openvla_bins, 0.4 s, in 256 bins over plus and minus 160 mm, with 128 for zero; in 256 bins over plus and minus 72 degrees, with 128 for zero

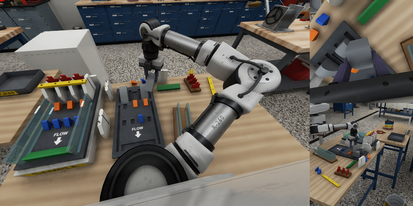R -18 -136 565, 0 62 78, 93 28 -22, 44. Base. Head -10 52. Camera 509, 0 -62 -78

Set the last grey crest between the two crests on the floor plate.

54 141 141 128 99 92 78 128 128 128 128 128
